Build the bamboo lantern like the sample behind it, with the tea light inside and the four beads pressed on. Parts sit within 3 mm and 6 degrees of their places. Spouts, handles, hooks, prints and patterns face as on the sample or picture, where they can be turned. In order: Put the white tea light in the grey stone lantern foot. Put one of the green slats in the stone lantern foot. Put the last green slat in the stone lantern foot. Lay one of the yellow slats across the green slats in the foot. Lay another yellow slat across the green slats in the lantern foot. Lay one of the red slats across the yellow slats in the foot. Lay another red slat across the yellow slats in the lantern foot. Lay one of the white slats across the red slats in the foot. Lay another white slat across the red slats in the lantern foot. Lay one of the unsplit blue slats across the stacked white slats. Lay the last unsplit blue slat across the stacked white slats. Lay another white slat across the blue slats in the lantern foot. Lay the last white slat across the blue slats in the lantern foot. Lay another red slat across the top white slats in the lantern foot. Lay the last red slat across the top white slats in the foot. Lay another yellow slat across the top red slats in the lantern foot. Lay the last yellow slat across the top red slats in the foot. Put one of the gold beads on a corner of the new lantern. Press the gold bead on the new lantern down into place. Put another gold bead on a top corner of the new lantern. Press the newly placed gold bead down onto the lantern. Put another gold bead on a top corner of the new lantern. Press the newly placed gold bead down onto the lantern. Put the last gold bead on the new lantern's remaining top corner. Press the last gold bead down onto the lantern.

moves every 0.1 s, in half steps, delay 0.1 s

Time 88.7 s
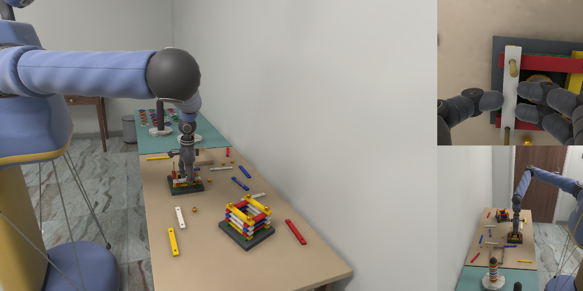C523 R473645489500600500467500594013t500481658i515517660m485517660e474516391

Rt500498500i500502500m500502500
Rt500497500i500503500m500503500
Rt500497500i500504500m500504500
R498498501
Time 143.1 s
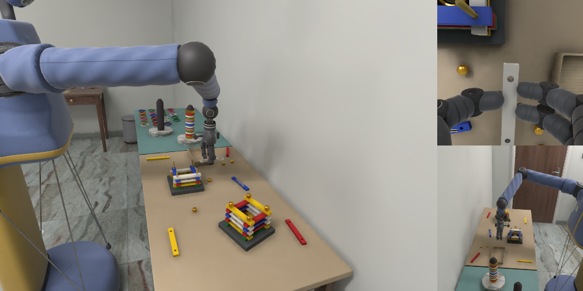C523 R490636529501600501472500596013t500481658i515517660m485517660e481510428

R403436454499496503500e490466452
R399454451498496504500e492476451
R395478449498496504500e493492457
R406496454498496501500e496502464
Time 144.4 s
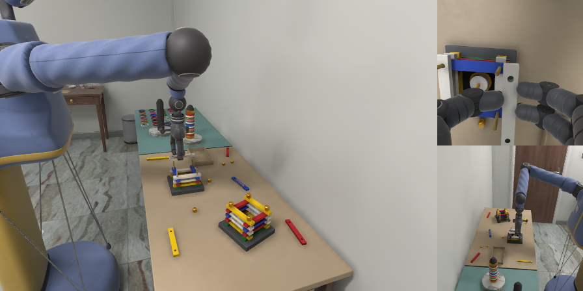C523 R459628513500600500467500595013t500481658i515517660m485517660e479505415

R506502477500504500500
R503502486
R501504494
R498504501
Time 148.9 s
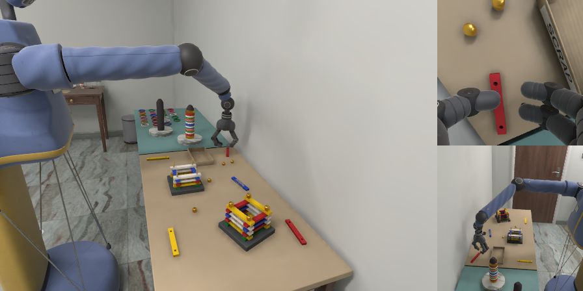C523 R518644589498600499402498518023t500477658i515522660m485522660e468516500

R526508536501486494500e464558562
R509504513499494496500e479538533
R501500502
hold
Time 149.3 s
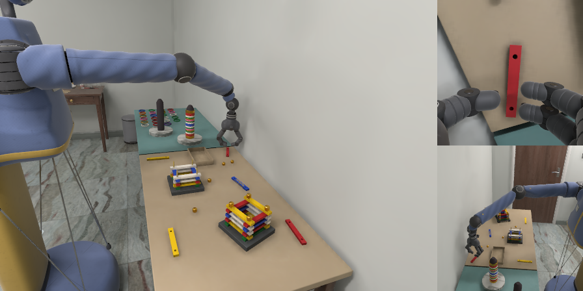C523 R524646598500600500400500506023t500477658i515522660m485522660e461525513

hold
hold
hold
R494500499
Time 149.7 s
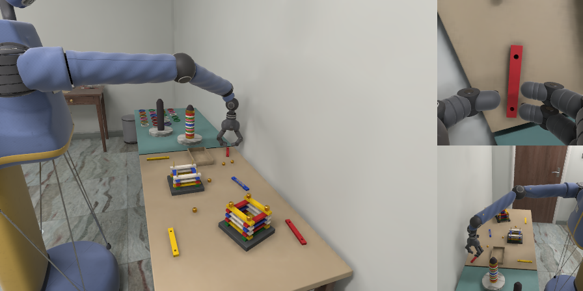C523 R524646598500600500400500505023t500477658i515522660m485522660e461525513

R493500497
hold
hold
hold
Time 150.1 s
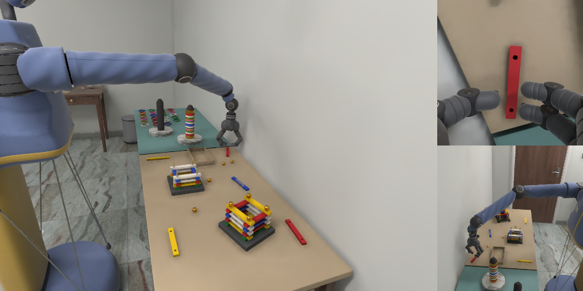C523 R524647598500600500400500506023t500477658i515522660m485522660e461525513

R492514498
R489530498500498500500
R489540498
R493540500
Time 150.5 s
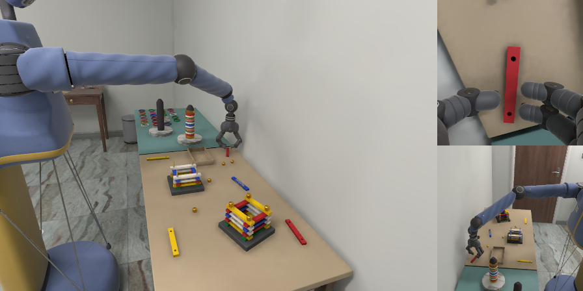C523 R523650598500600500400500505023t500477658i515522660m485522660e461527513

R494532499
R497518499
R499506498
hold
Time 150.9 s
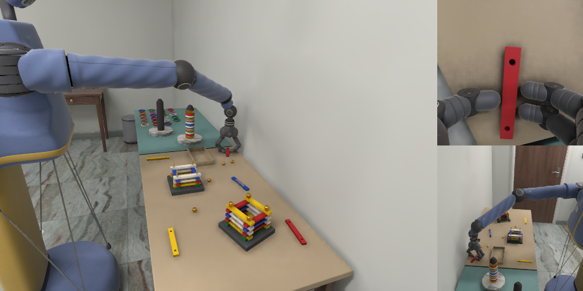C523 R523657598500600500400500505022t500477658i515522660m485522660e460532514

hold
Rt500505500i500495500m500495500
hold
hold
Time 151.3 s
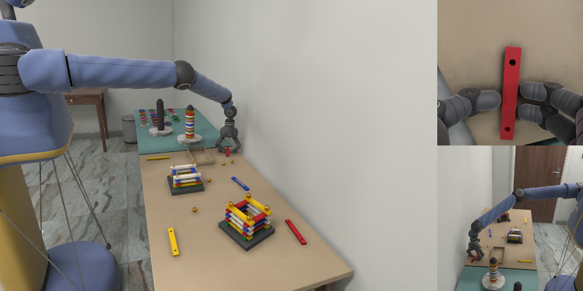C523 R523657598500600500400500505018t500479658i515520660m485520660e460532514

Rt500498500i500499500m500499500
Rt500500499
Rt500502498i500498499m500498499
Rt500505498i500497499m500497499
hold
Rt500504499i500496499m500496499
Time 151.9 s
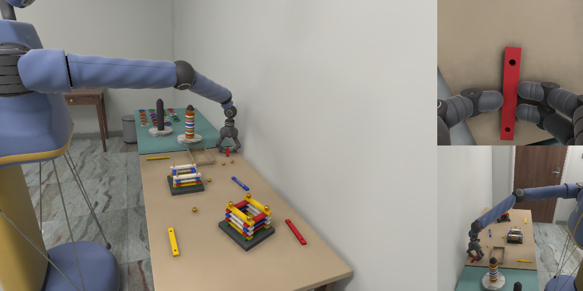C523 R523658598500600500400500505015t500480657i515518659m485518659e460532514

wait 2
Rt500504498
Ri500496499
hold
R496494498
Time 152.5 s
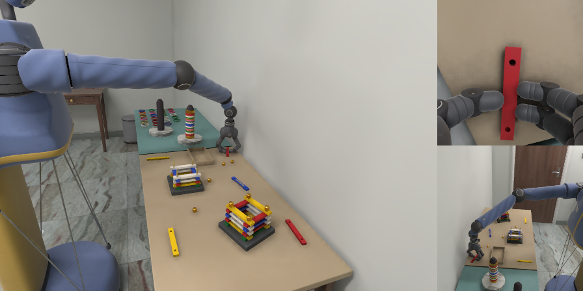C523 R523658598500600500400500505013t500481658i515517659m485517659e460532514

R496484498
R489472483500498500500
R477458458500494500500
R464452430500492500500
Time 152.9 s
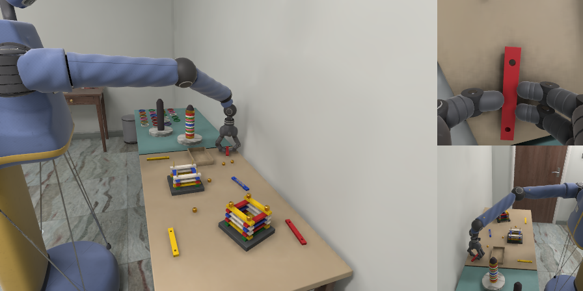C523 R522654595500600500400500504013t500481658i515517660m485517659e462529511

R455456412501490502500
R449462404501490502500
R447462396499488503500
R444460393499488503500
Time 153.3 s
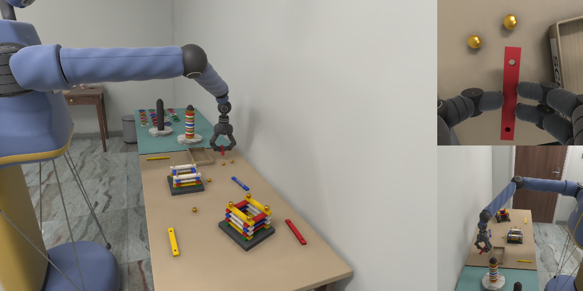C523 R512646576501600501400501496013t500481658i515517660m485517659e474515486

R442458390498488501500
R441458388498486501500
R442460390498486504500
R444460389498488504500
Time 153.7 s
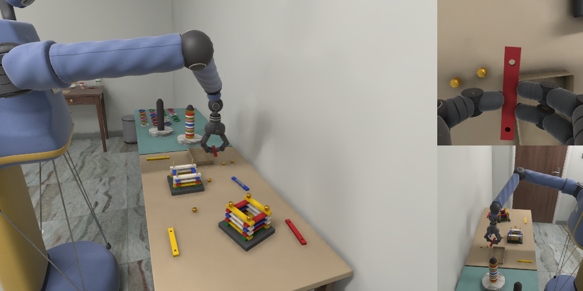C523 R500637553502600501401502487013t500481658i515517660m485517659e479505459

R444458389499488503500e499464393
R442460390499488503500
R441462388497486502500
R443470387497486502500
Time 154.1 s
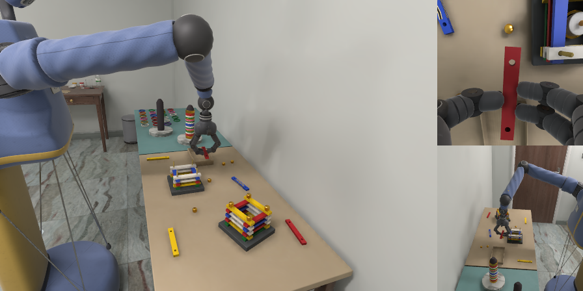C523 R488629529501600501402502478013t500481658i515517660m485517659e479496433

R443484387497488502500e485488397
R447496396498488501500e484494406
R457506420499490503500e486502428
R472510449
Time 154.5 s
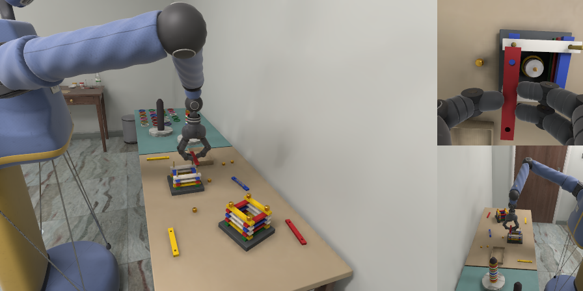C523 R477627506501600501405502469013t500481658i515517660m485517659e476492411

R485508477497498502500
hold
hold
R498496501
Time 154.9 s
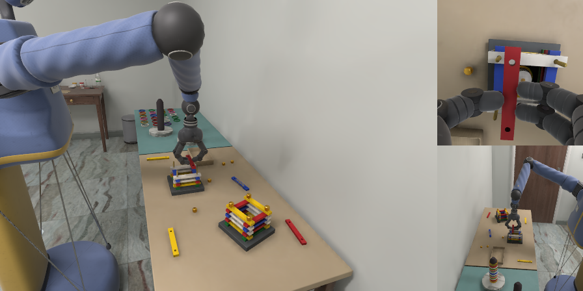C523 R475628502500600500406500467013t500481658i515517660m485517659e475493405

hold
hold
R498496501
hold
R498496501
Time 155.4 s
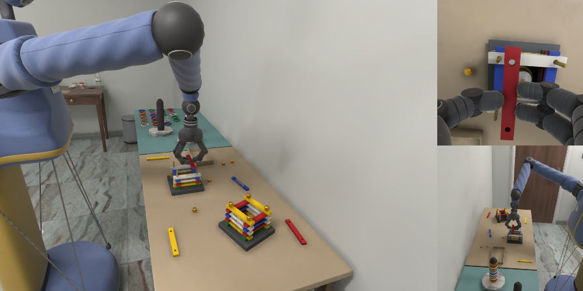C523 R475628501500600500405500467013t500481658i515517660m485517659e474493405

R498496501
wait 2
R506500506
R519502511
R520502513500502500500
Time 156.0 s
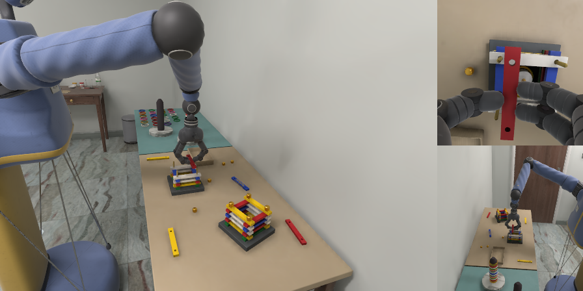C523 R475628502500600500406500467013t500481658i515517660m485517659e475493406

R514502510
R505504504
R501504502
R498506501
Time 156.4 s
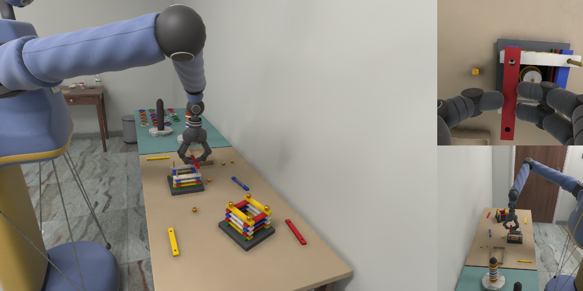C523 R479629504500600500405500468013t500481658i515517660m485517659e475494407

R498508501
R496518501
R496526501
R497530499
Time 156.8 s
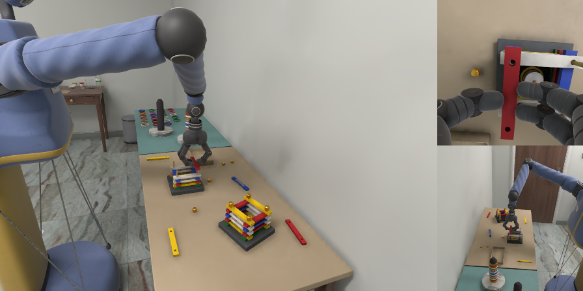C523 R479632504500600500405500468013t500481658i515517660m485517659e476496408

R498524501
R497514502t500504499i500495498m500495498
hold
hold
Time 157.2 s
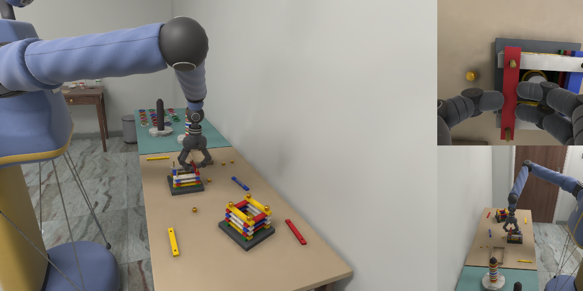C523 R479638504500600500405500468013t500481658i515517660m485517659e477500409

Ri500496498m500497499
Rt500502499i500498499m500499499
Rt500500499i500501500m500501500
Rt500498500i500502500m500502500
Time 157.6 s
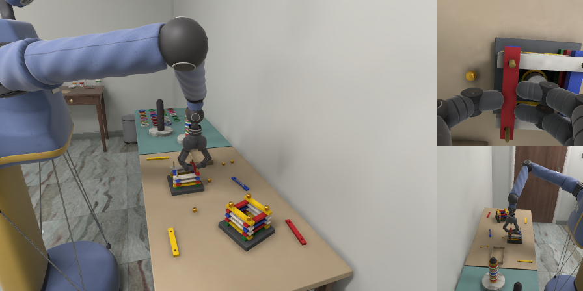C523 R479638504500600500405500468013t500480659i515516659m485517659e477500409

Rt500497500i500503500m500503500
Rt500497500i500503500m500503500
hold
Ri500502500m500502500
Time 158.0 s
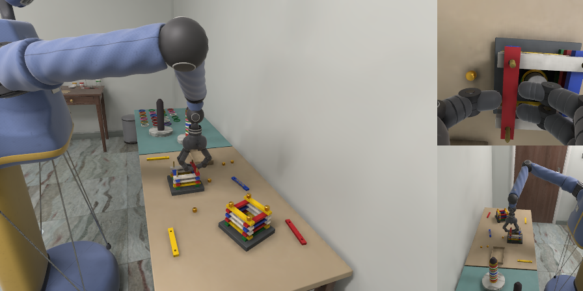C523 R479638504500600500405500468019t500477658i515519660m485519660e477500409

Ri500502500
R498482501e497488495
R500460500e493474493
R519444485
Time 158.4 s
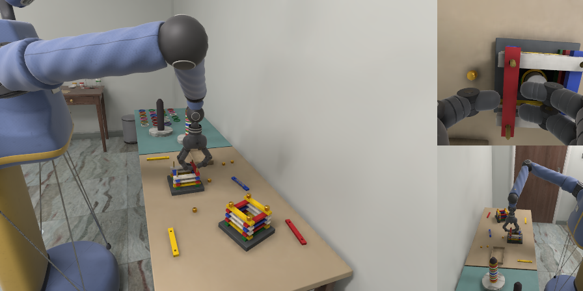C523 R479636504500600500405500468022t500476658i515522660m485521660e477499409

R546442465500502500500
R571458444
R589478432500502500500e483496444
R598492427499502498500e484502450
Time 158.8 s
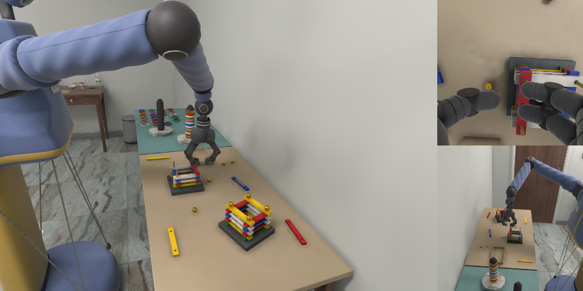C523 R491626495500600500405500469023t500476658i515522660m485521660e473493400

R601494427499504498500e487504458
R598494427e489510462
R599494425499502498500e493528459
R599494425499504498500e496540464
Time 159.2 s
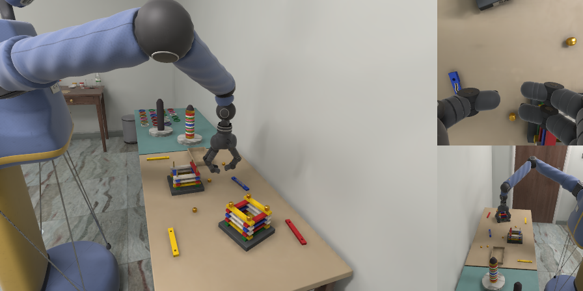C523 R513625478499600500404500471023t500476658i515522660m485521660e470493390

R598496424e497528478
R599494425e499514491
R599494428498502497500e503510501
R598496427498504497500e507510510
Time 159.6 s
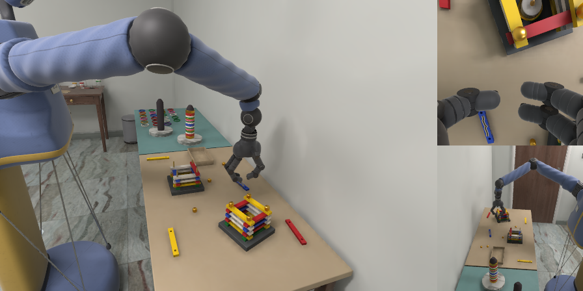C523 R535624461499600501404499473023t500476658i515522660m485521660e469498384

R599498425e509510518
R599500425499504498500
R601504427e519540528
R595516430498502497500e523556535
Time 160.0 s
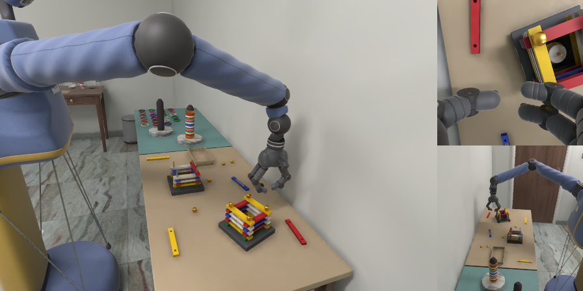C523 R556625445499600501403499475023t500476658i515522660m485521660e470500387

R591534431498502497500e527554552
R577558442
R561578455498502497500
R539580472
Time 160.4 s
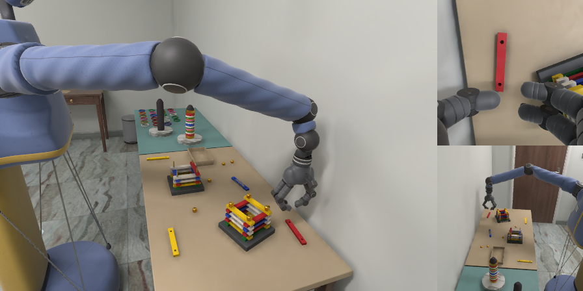C523 R575635431499600501403499476023t500476658i515522660m485521660e475510396

R522564486e516576535
R508536495e509558521
hold
hold
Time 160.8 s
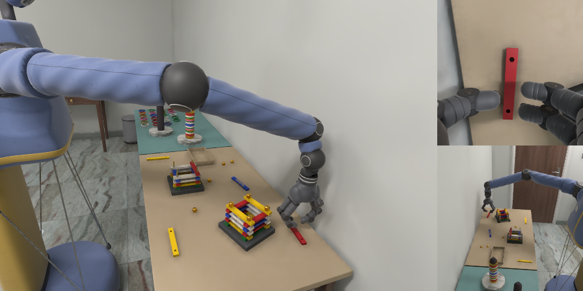C523 R580647427500600500403499477023t500476658i515522660m485521660e478523402

hold
hold
hold
R497498502
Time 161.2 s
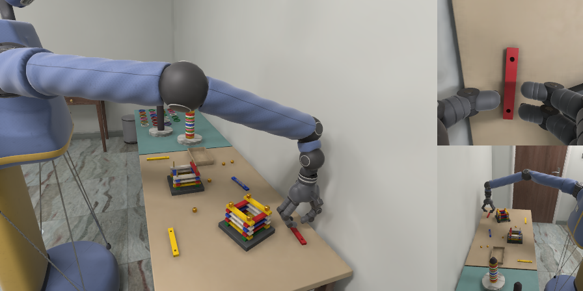C523 R580646427500600500403500477023t500476658i515522660m485521660e478523402

R495498503
R495496503
hold
hold
hold
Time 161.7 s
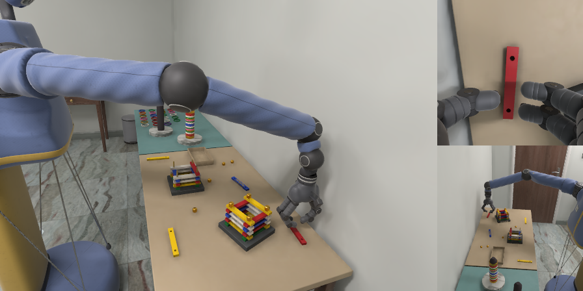C523 R580647427500600500403500477023t500476658i515522660m485521660e478523402

R496512501
R496530501
R497542502
R496542501500498500500
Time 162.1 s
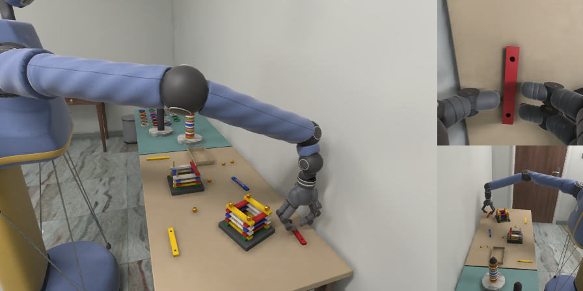C523 R580651428500600500403500477023t500476658i515522660m485521660e478525402

R496530501
R496516501
R496504501
Rm500501501
